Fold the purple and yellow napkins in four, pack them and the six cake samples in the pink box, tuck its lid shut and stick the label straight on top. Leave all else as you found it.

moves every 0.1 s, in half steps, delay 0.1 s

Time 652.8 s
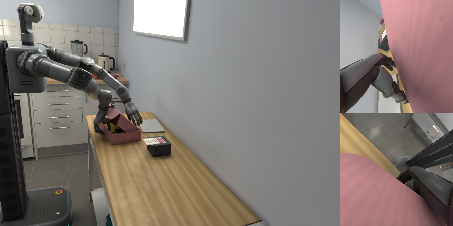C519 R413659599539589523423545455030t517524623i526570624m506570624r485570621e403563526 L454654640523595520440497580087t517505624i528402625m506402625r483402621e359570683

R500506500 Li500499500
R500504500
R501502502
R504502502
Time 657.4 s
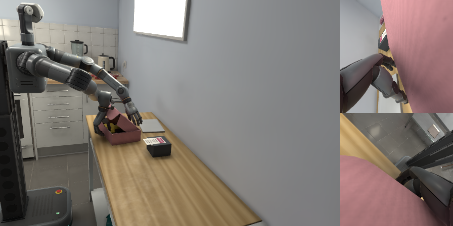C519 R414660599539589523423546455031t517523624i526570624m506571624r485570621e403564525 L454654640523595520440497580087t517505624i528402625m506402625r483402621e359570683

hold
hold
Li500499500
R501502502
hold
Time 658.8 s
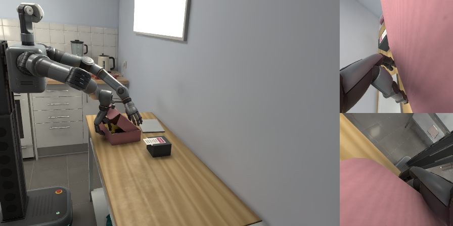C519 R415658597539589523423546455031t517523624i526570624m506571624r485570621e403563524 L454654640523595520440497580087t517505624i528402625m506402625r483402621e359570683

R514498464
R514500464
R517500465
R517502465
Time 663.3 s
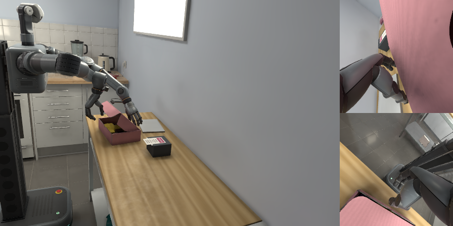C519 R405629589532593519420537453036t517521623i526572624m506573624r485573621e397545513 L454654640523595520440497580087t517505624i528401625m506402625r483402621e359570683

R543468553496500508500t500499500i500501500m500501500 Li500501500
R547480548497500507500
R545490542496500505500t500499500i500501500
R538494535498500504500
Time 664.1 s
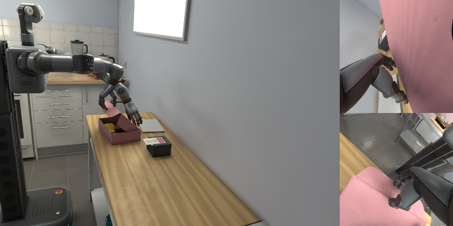C519 R420620606523596514417527451038t517520623i526574624m506574624r485574621e406546533 L454654640523595520440497580087t517505624i528402625m506402625r483402621e359570684

hold
hold
hold
R503504501 Li500499500
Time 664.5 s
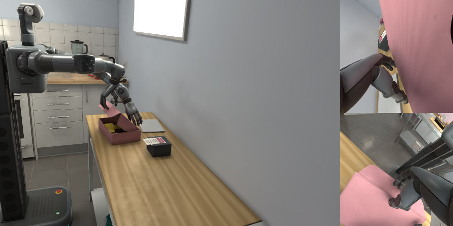C519 R421620607523596513417527451038t517520623i526574624m506574624r485574621e406547534 L454654640523595520440497580086t517505624i528403624m506402625r483402621e359570684

R505510504
R505514504e502502506
R507514503e502502506
R502516499502502496500e500500500
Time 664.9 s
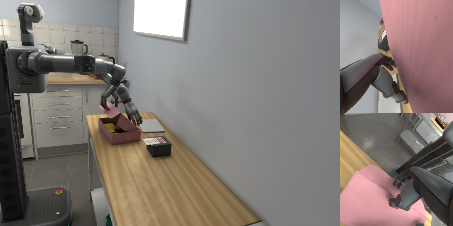C519 R422622608523596514417527451038t517520623i526574624m506574624r485574621e407547535 L454654640523595520440497580086t517505624i528402624m506402625r483402621e359570683

R495520496504502492500e498504489 Li500499501
R491520494507500488500e496506479
R490520492508500487500m500499501e494502477
R490520492509500484500
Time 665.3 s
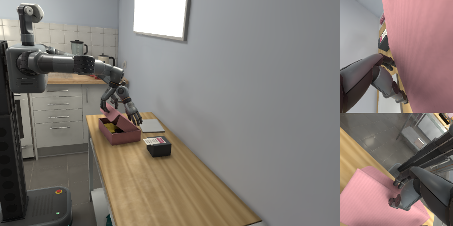C519 R421625607528595516418532452039t517520623i526574624m506575624r485574621e406548533 L454654640523595520440497580087t517505624i528401625m506402625r483402621e359570683

R489518495511500483500
R489518495511500483500 Li500501500
R491520494509500484500
R491520494509500482500
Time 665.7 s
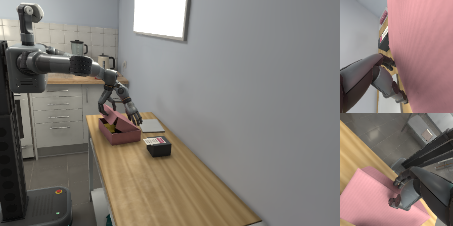C519 R419629606539589523423545455039t517520623i526574624m506575625r485574621e404548527 L454654640523595520440497580087t517505624i528401625m506402625r483402621e359570683

R493520497512500478500
R495520496513500477500 Li500501499
R495520496514500478500m500499499
R495522496514500478500
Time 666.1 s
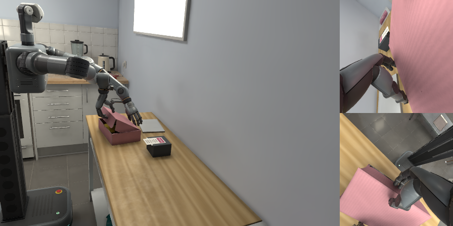C519 R417633605552580530431560459039t517519623i526574624m506575625r485574621e402550522 L454654640523595520440497580087t517505624i528402625m506402625r483402621e359570683

R495522496513500479500
R495520496511500481500 Li500499500
R496518498511500481500
Rm500500501
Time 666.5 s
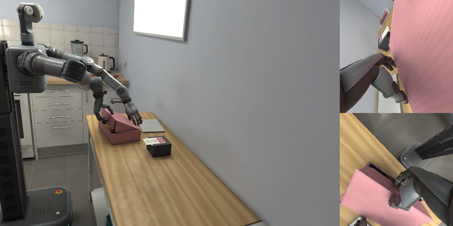C519 R416637605563568537441573466038t517519623i526574624m506574624r485574621e400554517 L454654640523595520440497580086t517505624i528403624m506402625r483402621e359570683

R500504500502498496500 Li500499500
hold
hold
R500506500502502496500
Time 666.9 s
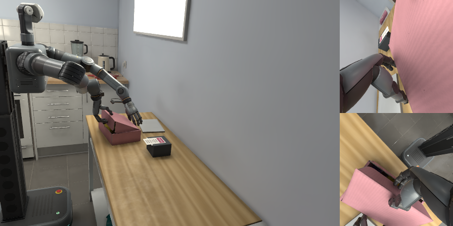C519 R416638605566563539445577468039t517519623i526574624m506574624r485574621e399555516 L454654640523595520440497580087t517505624i528402624m506402625r483402621e359570683

R499512498503502493500
R499514498503500493500m500501501 Li500499501
R499512498504500492500
R497512499
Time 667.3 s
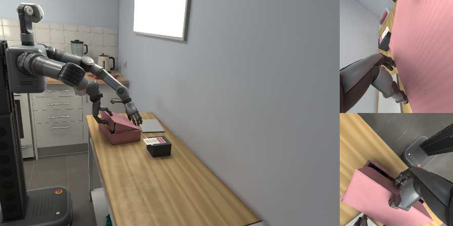C519 R416640604569560540448580469039t517519623i526574624m506574625r485574621e399557515 L454654640523595520440497580087t517505624i528402625m506402625r483402621e359570683

R497512499502500496500 Li500501500
R499512498
R496512498 Li500501500
R498506497494500509500
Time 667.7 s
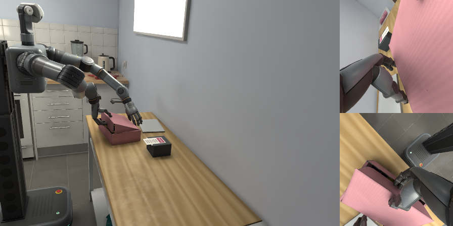C519 R415642604571557541451582471039t517519623i526574624m506575625r485574621e398560514 L454654640523595520440497580087t517505624i528401625m506402625r483402621e359570683

R499498498487500521500m500500499 Li500501500
R500494500484500527500t500502500m500499499
R498494501484500527500 Li500501499
R497496499485500524500
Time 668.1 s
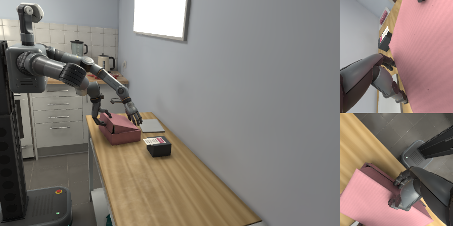C519 R414643603563569537441573465040t517518624i526574624m506575625r485574621e400557517 L454654640523595520440497580087t517505624i528402625m506402625r483402621e359570683

R496498498487500523500t500503500
R494502499487500521500e512488526
R497502499489500519500t500504500
R496506498491502516500t500505500
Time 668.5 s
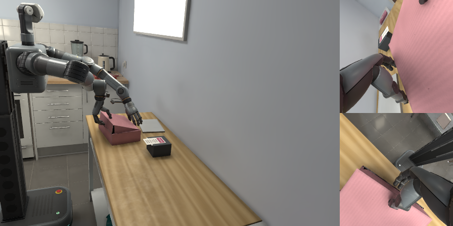C519 R413643603550582529430558458041t517517624i526574624m506574624r485574621e403554522 L454654640523595520440497580086t517505624i528403624m506402625r483402621e359570683

R494510499493502512500
Li500499501
R499504498
Rt500504499
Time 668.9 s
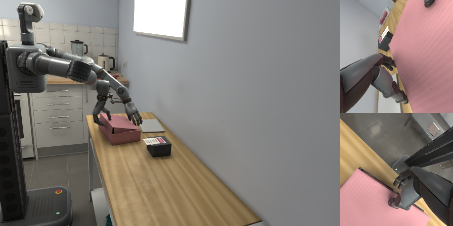C519 R412644603543587525425549456039t517519624i526574624m506574624r485574621e404554525 L454654640523595520441497580087t517505624i528402624m506402625r483402621e359570683

hold
Rt501504499
R497506499498500501500
R496510498
R498512497
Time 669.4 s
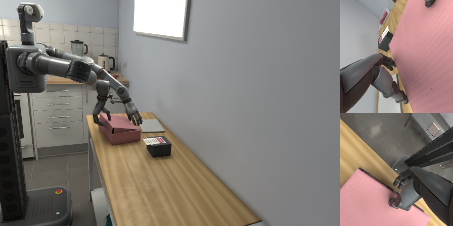C519 R412645602542587525425549456039t517519623i526574624m506574624r485574621e404554525 L454654640523595520441497580087t517505624i528401625m506402625r483402621e359570683

R499512498498500501500
R499512498 Li500501499
R497512499499500503500
R497508499
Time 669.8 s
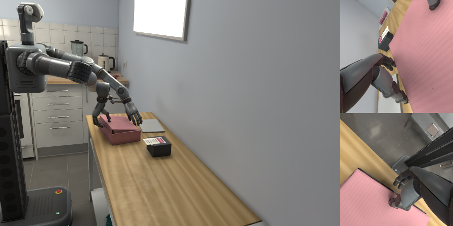C519 R412647602542588524424548456038t517520623i526574624m506574624r485574621e404556526 L454654640523595520441497580087t517505624i528402625m506402625r483402621e359570683

hold
hold
R499506498t500502500 Li500499500
R499512498
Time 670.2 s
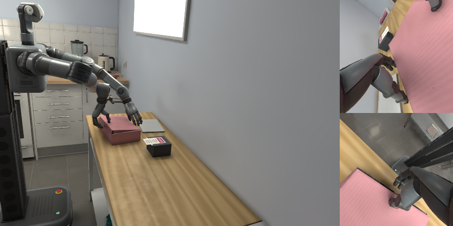C519 R411648602541588524424547456038t517520623i526574624m506574624r485574621e404556526 L454654640523595520441497580086t517505624i528403624m506402625r483402621e359570683

R497514499
R497512499
R498512497 Li500499501
R498512497
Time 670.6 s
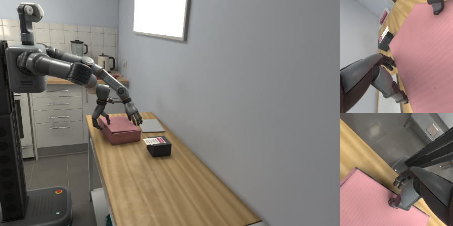C519 R411651602541588524424547456039t517519624i526574624m506574624r485574621e404558526 L454654640523595520441497580087t517505624i528402624m506402625r483402621e359570683

R499508498
R500504500 Li500501500
hold
Li500501500
Li500501500
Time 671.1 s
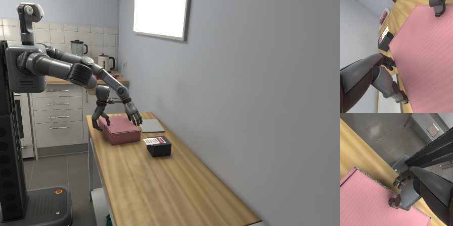C519 R411653601541588524424547456039t517519624i526574624m506574624r485574621e404558526 L454654640523595520441497580087t517505624i528402625m506402625r483402621e359570683

R499502498
R499504498t501502500
R500506500
R500506500
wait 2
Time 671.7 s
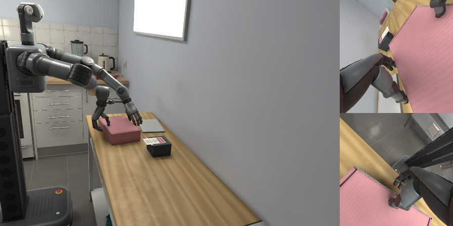C519 R411653601541588524424547456039t517519624i526574624m506574624r485574621e404559526 L454654640523595520441497580086t517505624i528402625m506402625r483402621e359570683

Rt501503500
Li500500499
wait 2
R499498498500500500500 Li500499500
R501492497501500497500
R502484496502500496500 Li500499500
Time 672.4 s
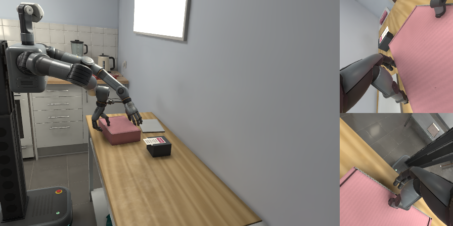C519 R411653601541588524424547456039t517519624i526574624m506574624r485574621e404559526 L454654640523595520441497580086t517505624i528403624m506402625r483402621e359570683

R503478493502500496500i500499500m500499500 Li500499500
R503478493502500496500t499499500
R503482493502500496500
R502488496
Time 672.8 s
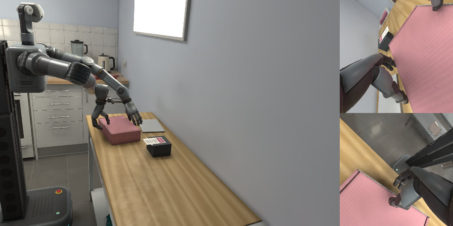C519 R411649600543586525425550456036t518522624i526574624m506574624r485574621e403557523 L454654640523595520441497580087t517505624i528402624m506402625r483402621e359570683

R500496500502500499500
Rt500499500 Li500500501
R500500500
Rr500499500
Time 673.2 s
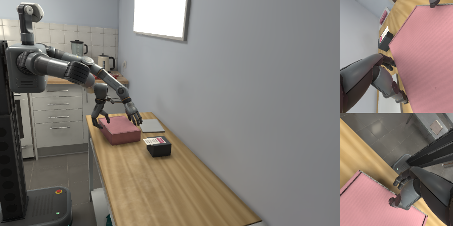C519 R412648600545586526426552457037t517521624i526573624m506573624r485574621e403556522 L454654640523595520441497580087t517505624i528401625m506402625r483402621e359570683

R504496492502500496500 Li500501500
R510492486504500492500t500501500i500501500 Li500502500
R513488479507500488500i500499500m500499500
R517484474507500486500r500499500
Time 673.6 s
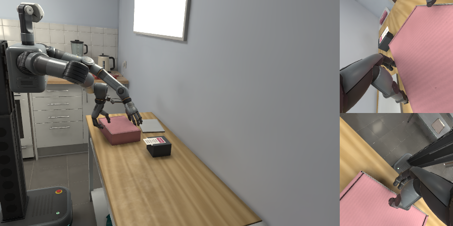C519 R413647598547584528428554458037t517520624i526573624m506573624r485573621e401555520 L454654640523595520441497580087t517505624i528402625m506402625r483402621e359570683

R522482468511500483500t500504499i500498500
R527480465511500481500t500501500m500499500r500499500
R529478461513500477500t500503500r500499500 Li500500499
R534478458515500476500t500506499i500497500m500498500r500499500 Li500499499
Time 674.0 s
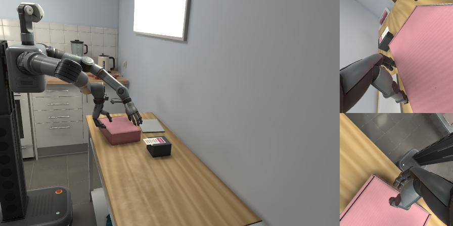C519 R418643592557575533435566462033t517523623i526572624m506572624r485573621e396552510 L454654640523595520441497580086t517505624i528403625m506402625r483402621e359570683

R544482454516502473500t500501500i500499500m500500501r500499500
R550488452514504471500t500504499i500497500m500498500r500499500
R554494455514506471500t500497501i500500501m500499500r500499500
R557500455516506473500i500501500r500499500
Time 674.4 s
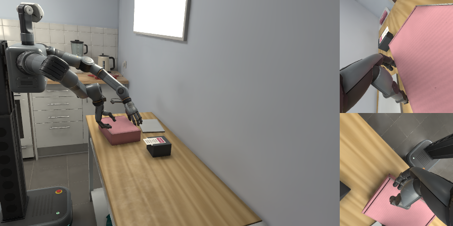C519 R428638583571558540450581471029t517526623i526570624m506571625r485571621e386548499 L454654640523595520441497580087t517505624i528402624m506402625r483402621e359570683

R558506454516506473500t500498501i500501500m500499500r500499500
R557514452514506471500i500499500r500499500
R558522447513506472500t500501500m500499500
R559528444512504475500t500501500i500498500m500499500r500499500 Li500499501
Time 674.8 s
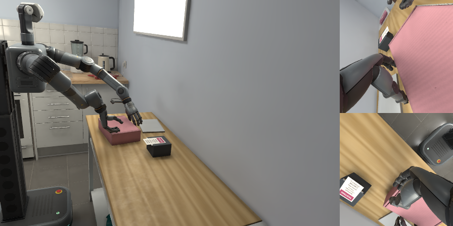C519 R441639573583537541467593483030t517524624i526570625m506570625r485570621e379549493 L454654640523595520441497580087t517505624i528402624m506402625r483402621e359570683

R562534445513504477500
R561538447512504478500t500501500r500499500
R562536459510502479500m500499500
R560534472508502480500e507550507 Li500501500
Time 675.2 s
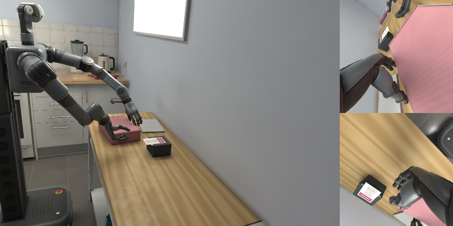C519 R454646560590518540484598493028t517525624i525569625m506569625r485569621e377555491 L454654640523595520441497580087t517505624i528401625m506402625r483402621e359570683

R558528486506502484500e511550512
R552520499505500489500
R543512503504500492500
R534510504503500493500
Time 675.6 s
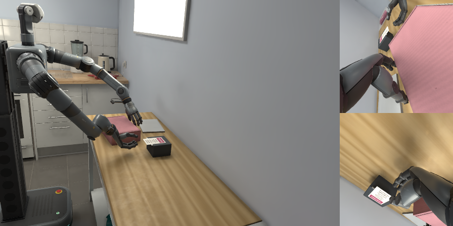C519 R467651557591505540495600498027t517525624i525569625m506568625r485569621e379566493 L454654640523595520441497580087t517505624i528402625m506402625r483402621e359570684

R526506502
R517504501501500497500
R510502501
Li500501499
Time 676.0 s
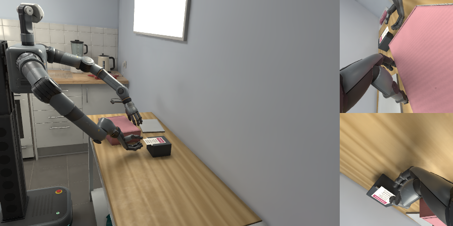C519 R473653557592501540499600499027t517525624i525569625m506568625r485569621e380571495 L454654640523595520441497580087t517505624i528402625m506402625r483402621e359570683

hold
hold
R508498504t500503500i500498500m500498500r500498500 Li500499500
R517498508t500505499m500499500r500495500
